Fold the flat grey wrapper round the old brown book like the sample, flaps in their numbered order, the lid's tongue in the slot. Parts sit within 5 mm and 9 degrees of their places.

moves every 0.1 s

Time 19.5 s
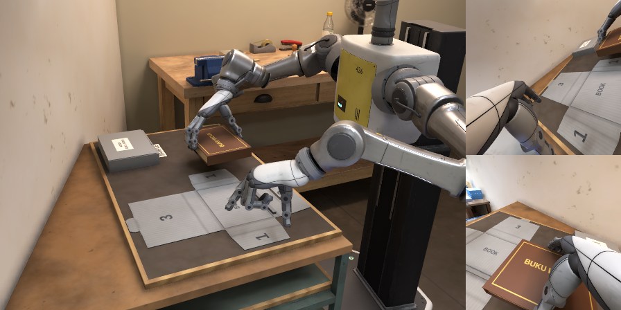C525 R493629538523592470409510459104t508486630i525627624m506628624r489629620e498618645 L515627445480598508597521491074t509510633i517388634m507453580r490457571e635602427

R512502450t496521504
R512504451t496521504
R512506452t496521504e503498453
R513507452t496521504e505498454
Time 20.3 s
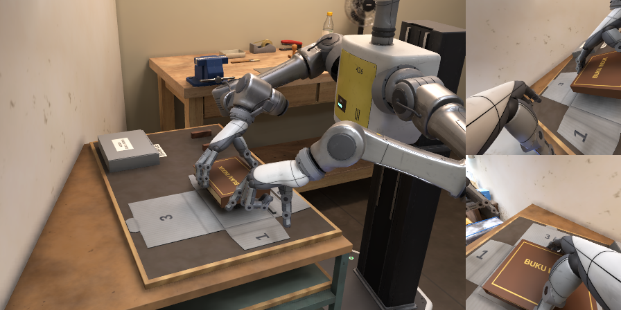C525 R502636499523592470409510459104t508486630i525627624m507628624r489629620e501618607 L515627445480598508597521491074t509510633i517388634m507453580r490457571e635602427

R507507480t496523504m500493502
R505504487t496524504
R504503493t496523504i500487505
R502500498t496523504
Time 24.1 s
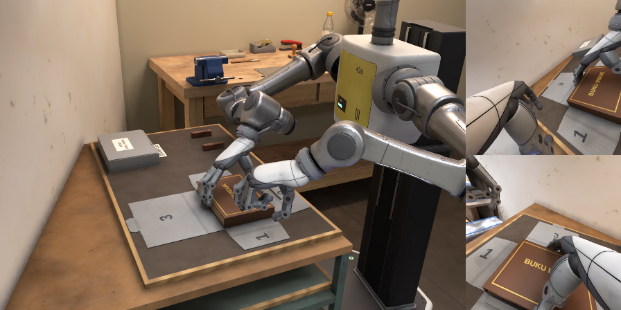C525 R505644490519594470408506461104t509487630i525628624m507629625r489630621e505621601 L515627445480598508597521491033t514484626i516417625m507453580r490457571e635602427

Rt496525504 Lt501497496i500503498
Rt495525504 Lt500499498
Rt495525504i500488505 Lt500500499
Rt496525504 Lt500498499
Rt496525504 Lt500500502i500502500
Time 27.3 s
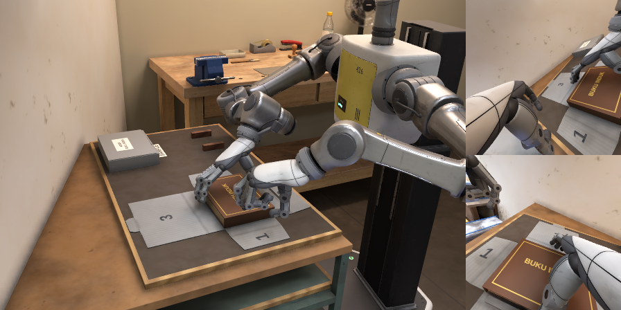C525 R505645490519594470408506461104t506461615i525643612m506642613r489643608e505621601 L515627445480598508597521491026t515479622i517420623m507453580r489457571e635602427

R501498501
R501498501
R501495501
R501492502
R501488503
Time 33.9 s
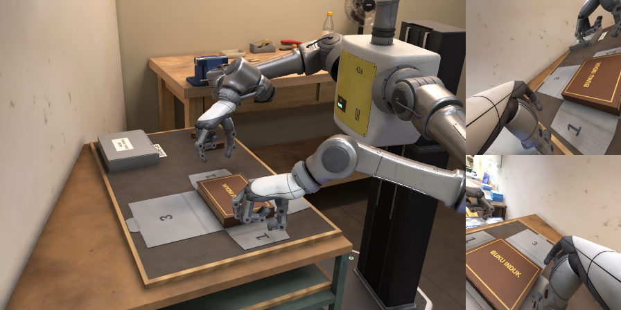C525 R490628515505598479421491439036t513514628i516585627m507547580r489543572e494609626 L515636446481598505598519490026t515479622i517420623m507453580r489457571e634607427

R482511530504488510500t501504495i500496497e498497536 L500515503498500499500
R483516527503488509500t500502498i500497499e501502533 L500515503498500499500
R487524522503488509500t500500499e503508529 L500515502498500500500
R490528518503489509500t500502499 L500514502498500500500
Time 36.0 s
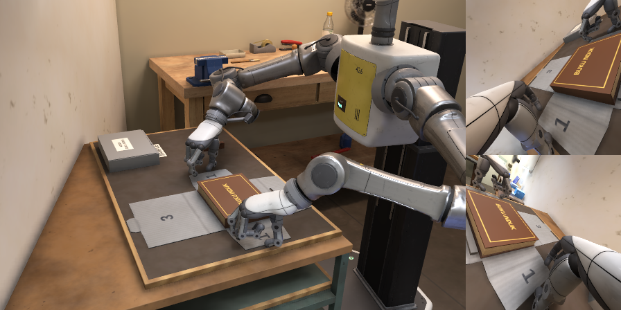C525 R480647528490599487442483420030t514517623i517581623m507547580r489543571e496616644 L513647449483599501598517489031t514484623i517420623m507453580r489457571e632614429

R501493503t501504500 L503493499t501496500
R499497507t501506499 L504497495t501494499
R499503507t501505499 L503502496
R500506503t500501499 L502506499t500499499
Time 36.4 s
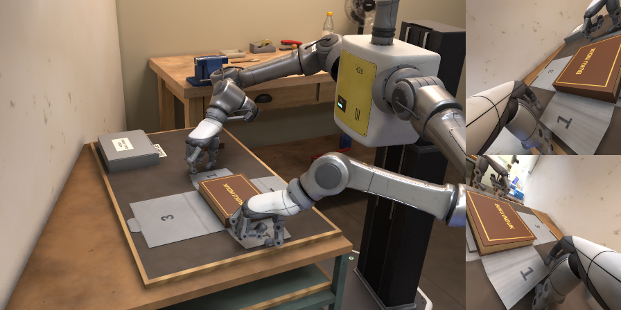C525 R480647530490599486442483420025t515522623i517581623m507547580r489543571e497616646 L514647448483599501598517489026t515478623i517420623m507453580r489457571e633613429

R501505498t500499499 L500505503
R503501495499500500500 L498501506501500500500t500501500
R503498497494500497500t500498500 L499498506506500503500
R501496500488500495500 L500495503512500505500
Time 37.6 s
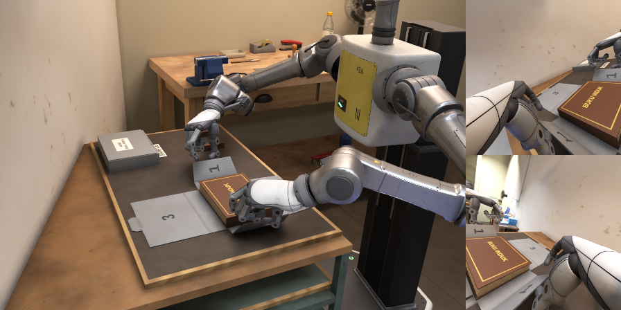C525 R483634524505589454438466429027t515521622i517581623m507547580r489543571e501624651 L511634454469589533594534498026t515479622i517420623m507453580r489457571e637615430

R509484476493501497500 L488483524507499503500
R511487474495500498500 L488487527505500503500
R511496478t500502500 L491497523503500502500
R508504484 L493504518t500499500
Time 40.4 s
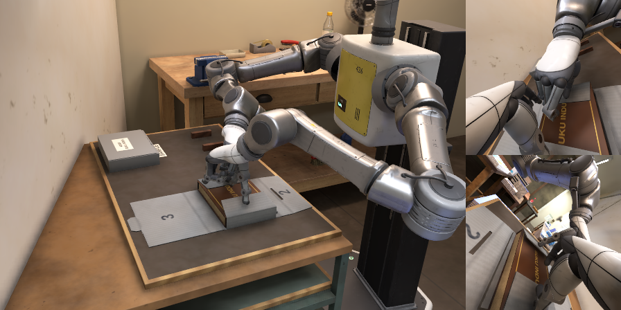C525 R500639498470589465519470407026t515521622i517580623m507547580r489543571e493604626 L497635487493599508581511443078t508516631i516390635m507453580r489457571e597610428

R507503501501487514500t500499501 L501503513495516498500t500498501i500497499
R506504501501487514500t500499502e497486501 L503504510495516497500
R505503501500490511500 L503504508496512497500t501495502
R502503501500495506500 L501505505497506497500t501494502
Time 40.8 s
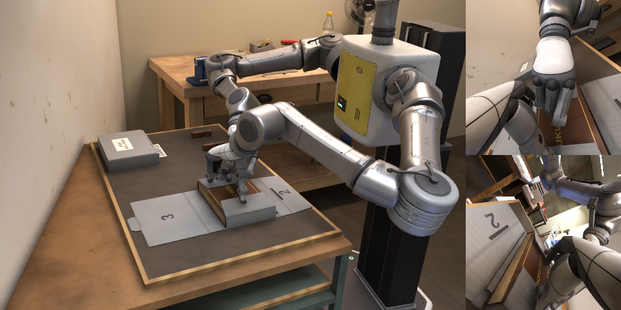C525 R502639498460583460539476411027t515521622i517580623m507547580r489543571e492599626 L498637490498600502569503427077t508515631i516390635m507453580r489457571e590609430

L500507502497502498500t501492502
L500506501498500498500t501492502
R504498502499501497500 L500505501t501493502
R511492504500503494500 L501504501499500499500t501494502i500498499
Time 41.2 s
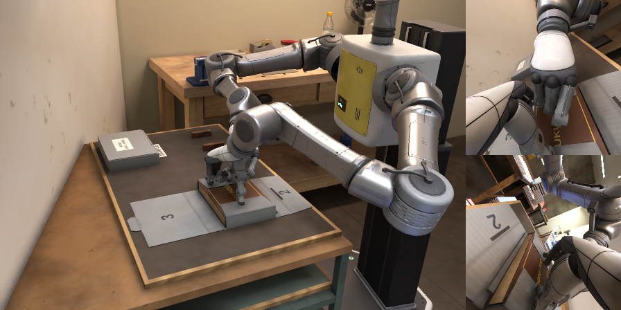C525 R503639499461583461538476411027t515520623i517580623m507547580r489543571e492598626 L498639490500600500568500427072t509510633i516389635m507453580r489457571e588609430

R521487508501505492500
R530485511503506490500t500501499 Li500498499
R537488513503507488500 Lt501495501
R540493514503507487500
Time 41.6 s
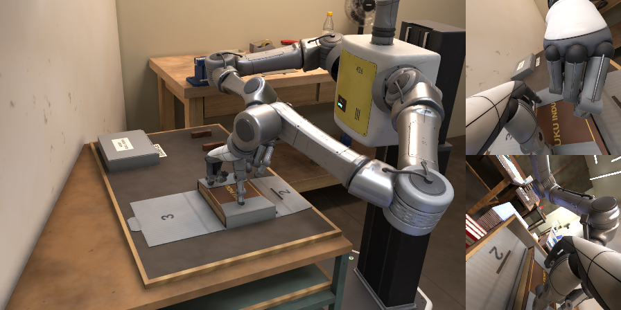C525 R517634503471590467526474407026t515521623i517580623m507547580r489543571e492598625 L498639490500600500568500427071t509509633i516389635m507453580r489457571e588609430

R539498514503507487500 Li501497499
R539503514504508487500e502510494 L500504501
R538509513504508487500e503515494 Lt501495502i501497499
R536515512503507487500
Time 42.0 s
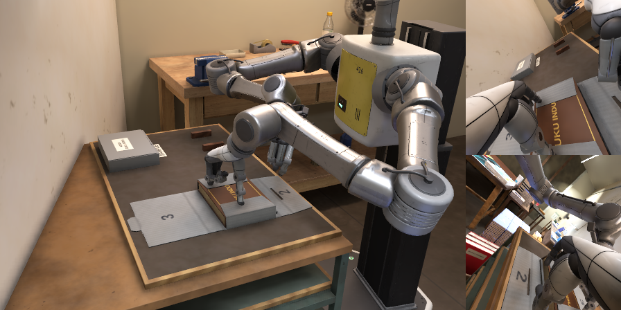C525 R532636508484595473512475404026t515521623i517580623m507547580r489543571e493603623 L498639490500600500568500427071t509508633i517389635m507453580r489457571e588609430

R529520510503506488500 Lt501495501i500496499
R520522507503505490500
R511520504502504493500
R506516502501503495500
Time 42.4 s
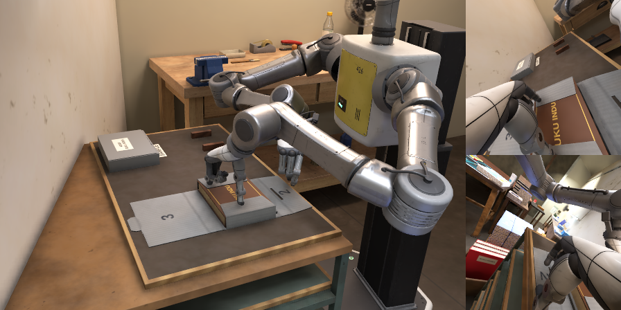C525 R541644511496597478501478403026t515521623i517580623m507547580r489543571e496614622 L498639490500600499568499427072t509508633i517386634m507453580r489457571e588608430

R502512502501502496500
R500508501501501497500 Li499500500
R500504501 Lt501497500i500501500
R500501501 Lt500498500
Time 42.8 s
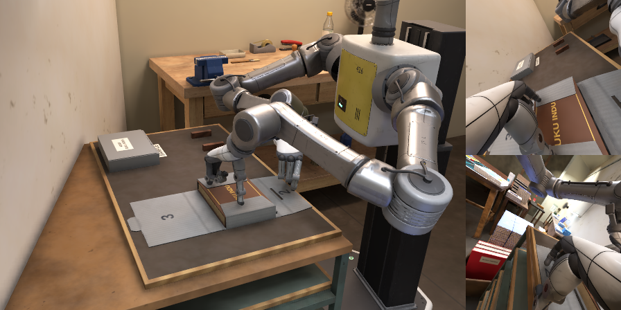C525 R542648512500598479498479402026t515522622i517580623m507547580r489543571e497618623 L498639490500600499568499427073t509508633i517386633m507453580r489457571e588608430

Li499502500
Li499502501
Rt500499500
Li499503501
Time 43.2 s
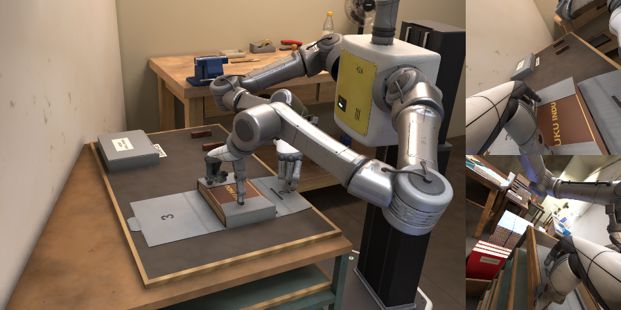C525 R542648512500598479498479402025t515522622i517580623m507547580r489543571e497618623 L498639490500600499568499426073t509509633i516386634m507453580r489457571e588609430

Li500503501
R499500500
R497499499t500499501 Li500503501
R496499499
R496499499t500499501 Li500504501
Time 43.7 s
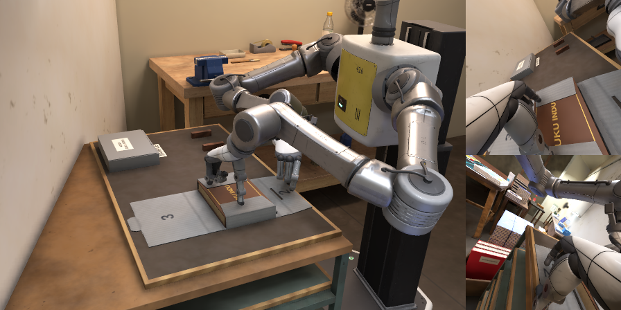C525 R541648511500598479498479402026t515521622i517580623m507547580r489543571e497617623 L498639490500600499568500427073t509509633i516387634m507453580r489457571e588609430

R497497500
R497492500
R500492501
R505496503
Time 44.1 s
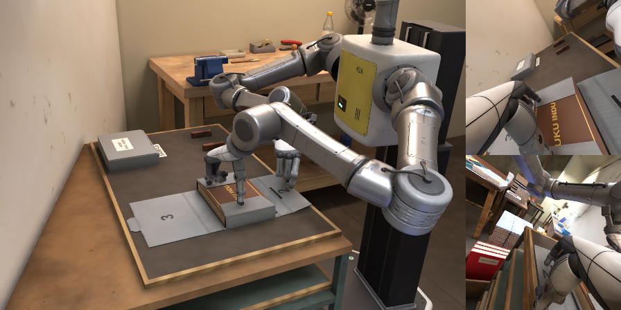C525 R540646511500598479498479402027t515520623i517580623m507547580r489543571e497616622 L498639490500600499568500427073t509509633i516386633m507453580r489457571e588609430

R507502504500500500500 Li501505502
R505506503
R500506501t500501499 Li501506502
R496503499 Li501507502
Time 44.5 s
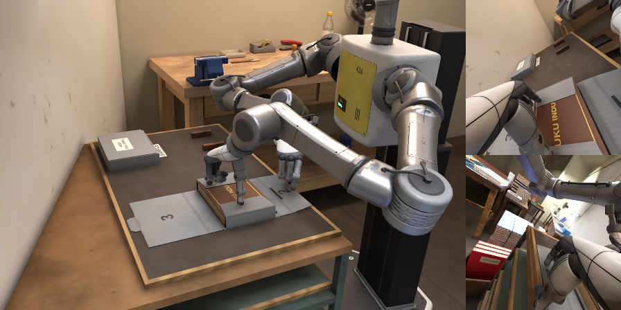C525 R542648512500598479497479402026t515521622i517580623m507547580r489543571e497618622 L498639490500600499568500427072t509509633i516387634m507453580r489457571e588609430

R496499499498500505500
R499496500495500512500 Li501507502
R502495501493500516500 Li501508502
R503493502492500517500e503507497 Li501509503
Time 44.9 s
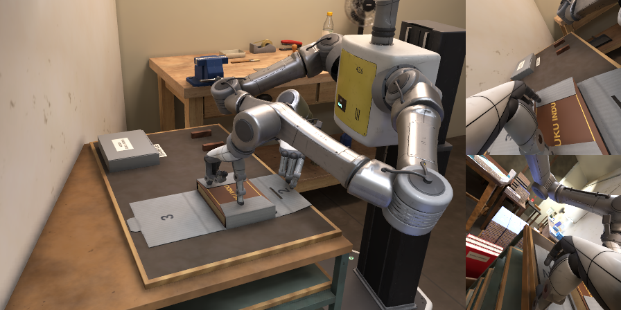C525 R540646511483595472502472404026t515521622i517580623m507547580r489543571e498620622 L498639490500600500568500427073t509509633i516387634m507453580r489457571e588609430

R503489502493497517500 Li501510503
R503486501494491516500 Li501511503
R501482500497487513500t500500501
R497479499500484511500
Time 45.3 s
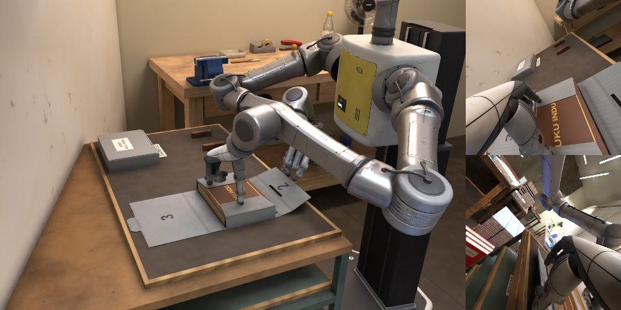C525 R541641511469588463518467407027t515520622i517580623m507547580r489543571e497616621 L498639490500600500568500427072t509509633i516389635m507453580r489457571e588609430

R492477497502483509500 Li501511503
R487476495503482508500t500502500
R481478492504482507500
R476481490505482507500e492429505
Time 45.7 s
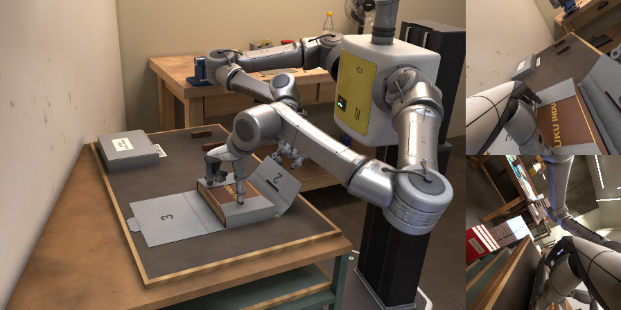C525 R536632509468585458544475414026t515521622i517580623m507547580r489543571e492595624 L498639490499600500568500427071t509509633i516390635m507453580r489457571e588609430

R471487488507485509500e498428497 Li502510502
R467492486509490512500e504434487
R466499485509494515500 Li502510502
R468505486508495517500
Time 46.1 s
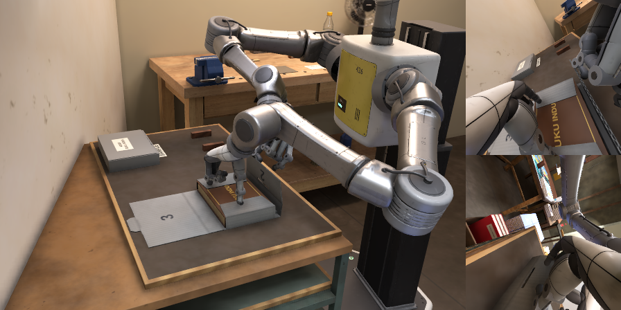C525 R521629502457583464561497421025t515522622i517580623m507547580r489543571e492569619 L498639490499600500568500427070t509508633i516390634m507453580r489457571e588609430

R472510489506493517500 Li502512503
R476512492505491516500
R481510494504492515500t500499500
R484505494503496514500
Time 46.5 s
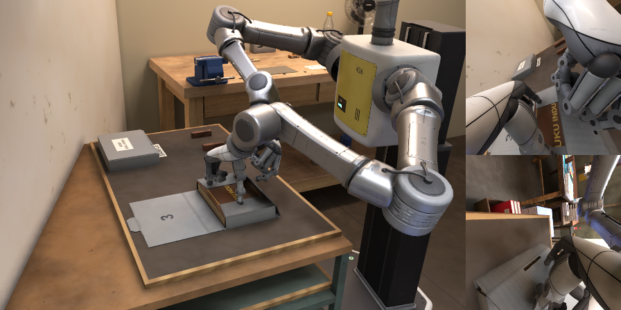C525 R512633499444575464568515428024t515523622i517580623m507547580r489543571e495560612 L497639490499600500568501427070t509508633i516390635m507453580r489457571e588609430

R486502495502497508500t500497500
R487501496501494501500t499496501
R490500499498493496500 Li502512503
R494502501495493492500t499496501 Li503512503
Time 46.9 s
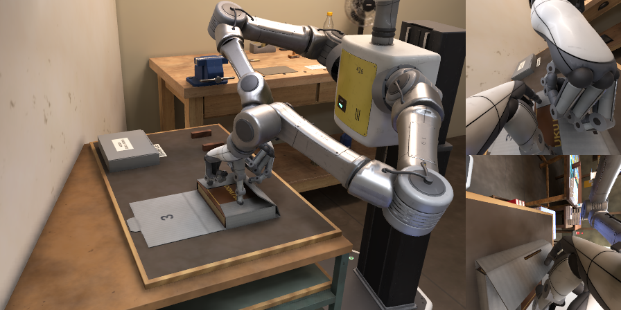C525 R507633497444572460572519433026t515521622i517580623m507547580r489543571e497557611 L498639490499600500568501427070t509508633i516391635m507453580r489457571e588609430

R498505502494495492500t500499501i500500501
R501507502494499494500t500501500
R504508502495501496500
R504509503496500496500t500503499i500498500
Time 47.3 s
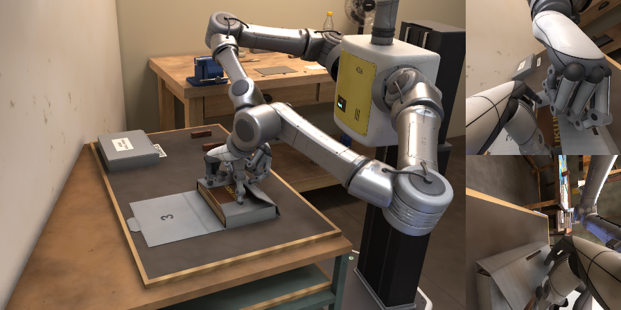C525 R507634497451573452576508435029t514518623i517580623m507547580r489543571e493565616 L497639490499600500568501427070t509508633i517391635m507453580r489457571e588609430

R506510504496499496500t501508499i501495499m500500497r500501498
R508511505496498495500t501513498i501492498r500500497
R509509506497499496500t501512498m500500496r500500497
R509505504498500498500t500508498m500500497r500500497
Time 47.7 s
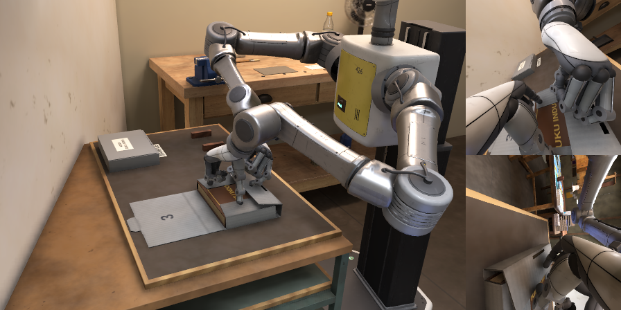C525 R509638498456573447578501437020t515523622i518572621m507547577r489543568e492573620 L497639490499600500568501427069t509508633i517392635m507453580r489457571e588609430

R508503502501498499500t500497500i499508502m500500503r500500503
R504502501505493500500
R500500501507491501500t499497500i498509502
R497499501507490502500i499506502 Li501510502
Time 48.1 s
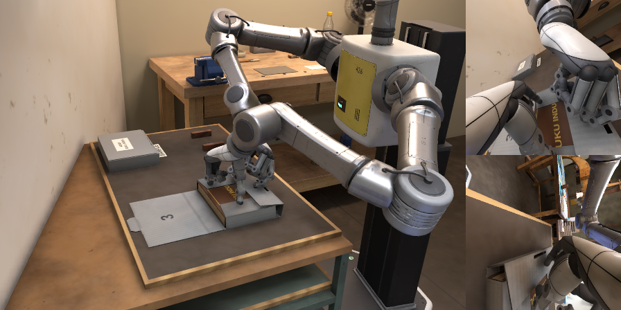C525 R510639499461576448583505445026t515521622i517579623m507547580r489543571e494563616 L497639490499600500568501427069t509507633i517392635m507453580r489457571e588609430

R498499501507493504500i499505502
R499498501507498506500t500501500
R502498501507501508500
R503498501507502508500
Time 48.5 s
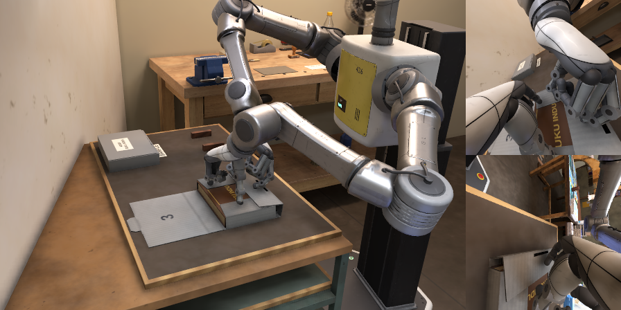C525 R510638499456577454584518449027t515521622i516582624m507547580r489543571e501547607 L497639490499600500568501427069t509508633i517392635m507453580r489457571e588609430

R507501502504503506500
R513501504500505504500
R510500505497505502500
R505500504498503501500i500502500
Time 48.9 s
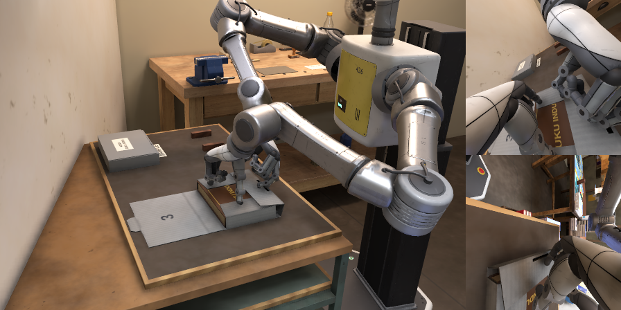C525 R513638500449575457580522444027t515521622i516581624m507547580r489543571e499551608 L497639490499600500568501427068t509507633i517392635m507453580r489457571e588609430

hold
hold
Ri500500501
R501500501
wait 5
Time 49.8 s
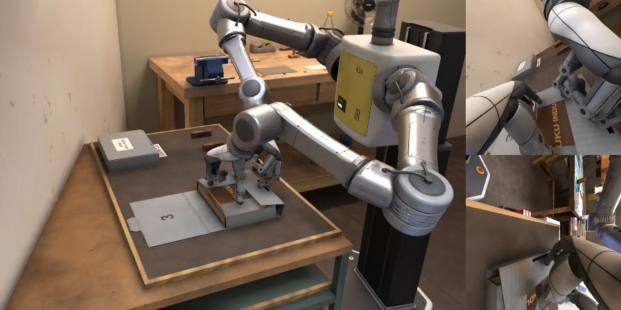C525 R513638500449574457580522444026t515521622i516581624m507547580r489543571e499552609 L497639490499600500568501427068t509507633i517392635m507453580r489457571e588609430

Ri500500499
hold
Li501510502
hold
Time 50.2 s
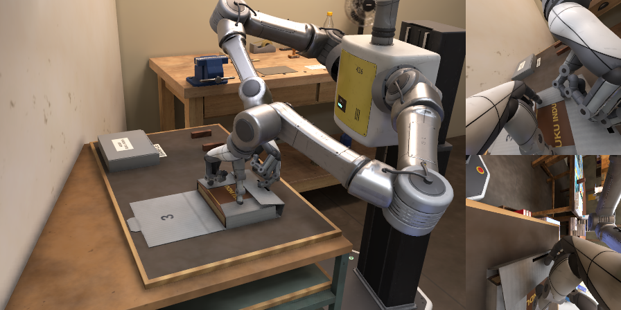C525 R513638500449574457580522444026t515521622i517581623m507547580r489543571e499552609 L498639490499600500568501427068t509507633i516392635m507453580r489457571e588609430

Ri500500501
hold
Ri500499501
hold
hold
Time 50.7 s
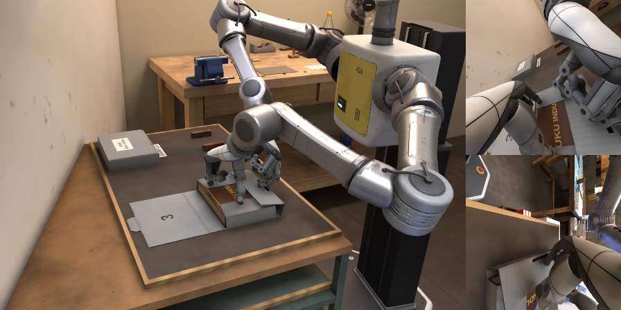C525 R513638500449574457580522444026t515521622i517580623m507547580r489543571e499552609 L498639490499600500568501427068t509507633i516392635m507453580r489457571e588609430

hold
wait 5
R503502502495501497500t500499500i500501500
R507502503491502494500t500498500i500502500
R508503504489503493500
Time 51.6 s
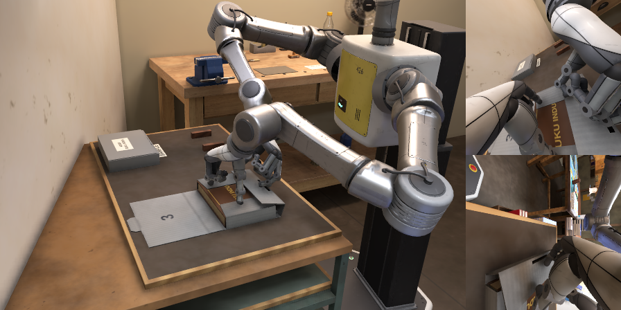C525 R514638500451574454580517442026t515521622i517579623m507547580r489543571e495560614 L498639490499600500568501427068t509507633i516392635m507453580r489457571e588609430

R508503503489503493500i500504501
R510504504488501493500i500503501
R511504506489499494500i500501500
R510505507496497499500i500499500
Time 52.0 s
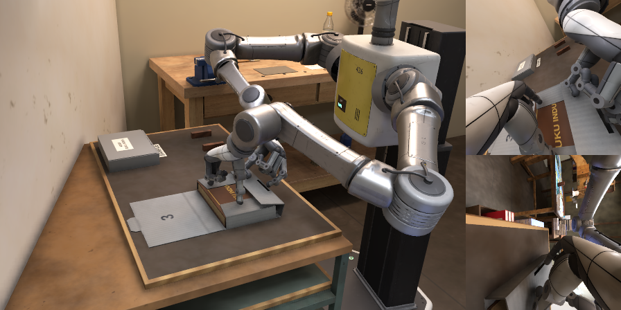C525 R519639501458570443580499440030t514519622i517583624m507547580r489543571e491581624 L497639490499600500568501427068t509507633i516393635m507453580r489457571e588609430

R508506504504498506500
R506507501507502510500
R503506499507507510500
R499505499504511508500t501503501
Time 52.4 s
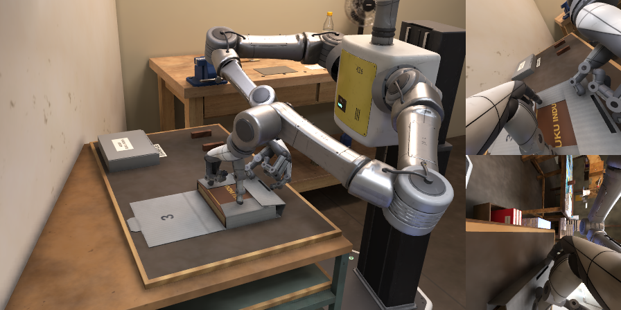C525 R521641502449569449578512439031t514517622i516582623m507547580r489543571e492577618 L498639490499600500568501427067t509507633i516393635m507453580r489457571e588609430

R496504497501513507500
R496503498499509504500
R497503500499505501500t501504500
Rt501505499i499500500 Li502510502
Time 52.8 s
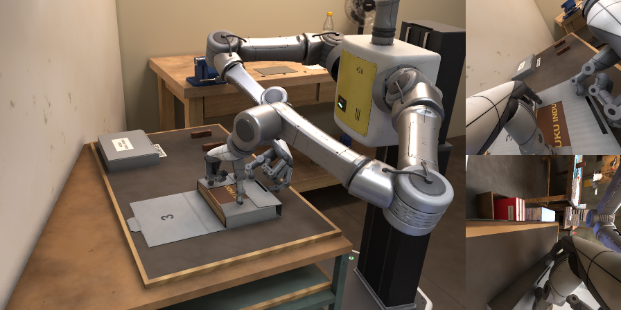C525 R520641502439565456569518430031t514517623i517582623m507547580r489543571e493579614 L498639490499600500568501427067t509507633i516393635m507453580r489457571e588609430

Rt501505499
Rt501505500
Ri499500501
Rt501506500
Ri499499501
Rt500504500i500497500
Rt501507499i501494499m500500497r500500498
Rt501508499i501493499r500500497
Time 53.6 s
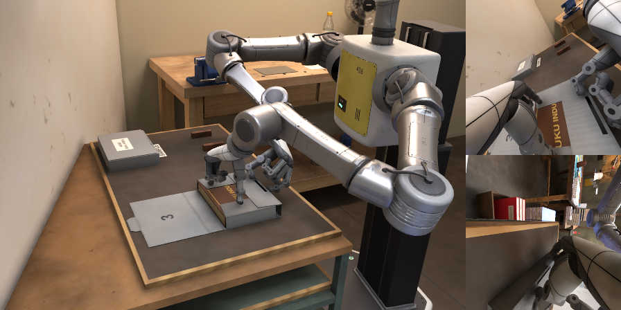C525 R520641502438565456569519430030t514518623i517581623m507547578r489544570e493579614 L498639490499600500568501427068t509507633i517393635m507453580r489457571e588609430

Rt501508499m500500496r500500497
Rt500507499i500495499m500500497r500500497
Ri500496499m500500497r500500497
Rt501505499i500498500m500500497r500501497
hold
Rt500504499i499499500m500501500
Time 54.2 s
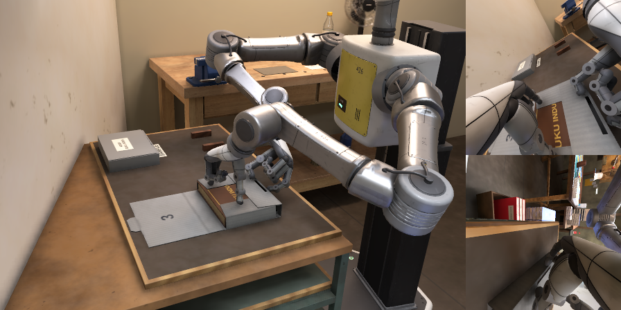C525 R520641502438565456569519430030t514518622i517580623m507547573r489544565e493579614 L498639490499600500568501427068t509507633i517393635m507453580r489457571e588609430

Rm500501501r500500501
Rt500503500i499500500m500500503r500500502
Rr500500503
Rm500500503
Rr500499502
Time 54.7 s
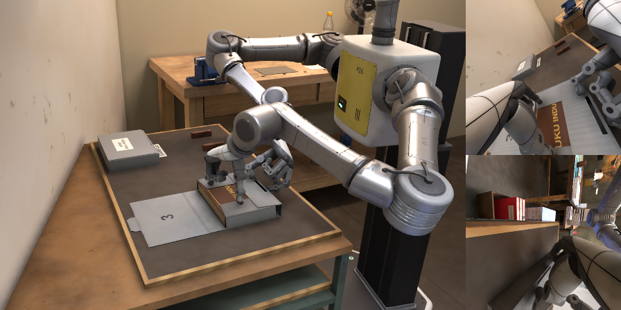C525 R520641502438565456569519430030t514518622i517580623m507547576r489544567e493579614 L498639490499600500568501427068t509507633i517393635m507453580r489457571e588609430

hold
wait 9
L498496498498498498500t501494502i501510502
L492487495498496497500t501492501i500508501
L478480488498495497500t502491500i499505499
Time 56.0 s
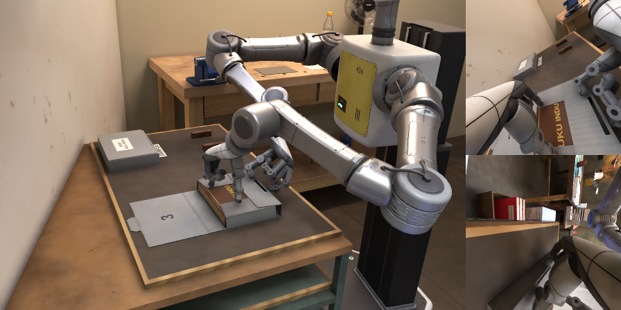C525 R519641502438565456569519430030t514517622i517580622m507547577r489543568e493579614 L496637489501600499570499429058t510502634i517401637m507453580r489457571e586607430

R499502501 L466478482497494497500t502491500i499504499
L459484477497493497500t502491497i500507496
L457492475497492497500t502491494i500509493
L456498475497492498500t503491490i500509490
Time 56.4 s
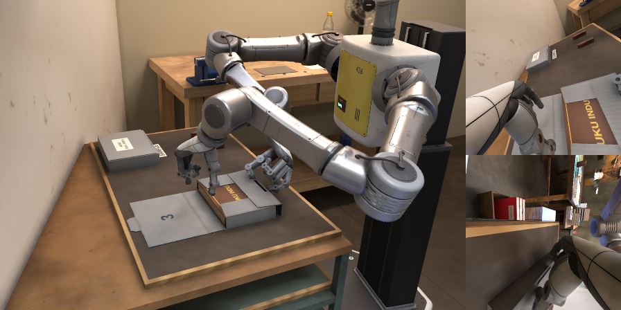C525 R519641502438565456569519430030t514517622i517580622m507547577r489543568e493579614 L480630480506600497576493436041t512489631i517410632m507453580r489457571e573603435

Ri500500501 L456503475497492498500t502491491i500509491
L456508475497492498500t501496495i500504495
L457512475497492498500t501498498i500503498
L459517476497492499500
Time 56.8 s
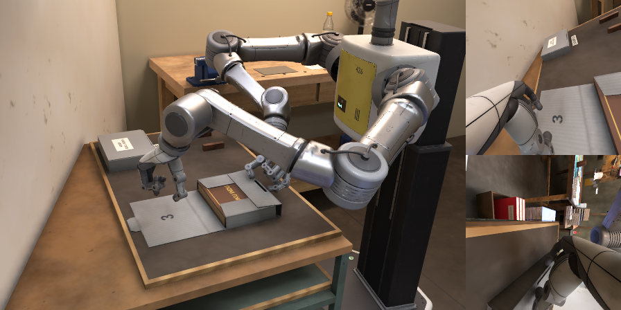C525 R519641502438565456569519430030t514517622i517580623m507547577r489543568e493579614 L462634469512599495583487445030t514482623i517418623m507453580r489457571e559602443

Ri499501501m500500501r500500501 L462521478497492499500
Rt500503500 L470523483497494499500t500498500
L479523488497495499500t500494501i501508499m500500499r500500499
Rm500500501 L488520493497496500500t500499500i500501500m500499500r500500501
